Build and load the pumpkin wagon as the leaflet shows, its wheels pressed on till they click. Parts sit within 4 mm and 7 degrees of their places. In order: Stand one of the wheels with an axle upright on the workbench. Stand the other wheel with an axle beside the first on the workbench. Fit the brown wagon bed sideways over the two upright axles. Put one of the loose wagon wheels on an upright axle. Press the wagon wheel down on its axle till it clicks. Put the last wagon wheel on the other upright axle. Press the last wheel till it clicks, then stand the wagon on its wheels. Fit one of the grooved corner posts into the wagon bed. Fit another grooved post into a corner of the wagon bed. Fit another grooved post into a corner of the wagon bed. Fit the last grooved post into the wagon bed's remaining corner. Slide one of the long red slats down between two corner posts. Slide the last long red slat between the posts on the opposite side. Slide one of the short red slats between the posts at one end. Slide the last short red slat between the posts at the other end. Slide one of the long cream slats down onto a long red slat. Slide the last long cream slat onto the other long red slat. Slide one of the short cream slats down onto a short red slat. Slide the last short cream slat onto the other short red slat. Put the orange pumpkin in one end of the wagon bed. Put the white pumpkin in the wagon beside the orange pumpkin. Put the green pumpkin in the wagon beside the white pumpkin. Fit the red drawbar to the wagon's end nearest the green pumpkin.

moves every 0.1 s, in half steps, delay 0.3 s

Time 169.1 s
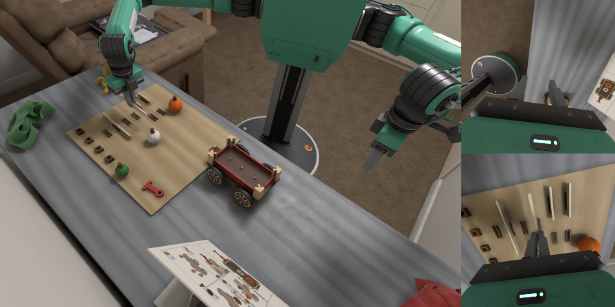C551 R421662434500600500566500575004e419605528 L594627350499600500433500425046e676594388

R587496432e506502410
R587498432e510500408
R587498432e515498409
R587498432e520500406
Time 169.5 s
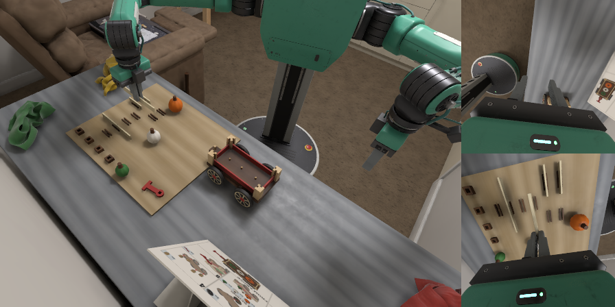C551 R436651423500600500566500575004e419602511 L594627350499600500433500425046e676594388

R589498431e526498404 Le497502499
R589498431
R587496432
R587496432
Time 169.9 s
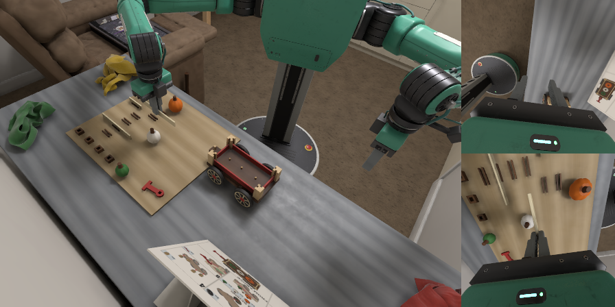C551 R454651408500600500566500575004e423601492 L594627350499600500433500425046e676593388

R587498432
R587498432
R585498433
R585498433
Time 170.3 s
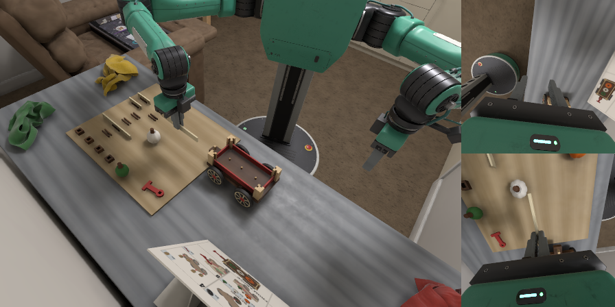C551 R470651394500600500566500575004e429601478 L594627350499600500433500425046e676593388

R587498432
R587498432
R584498434e580494422
R578500437500500500500e578494433 Le496508498
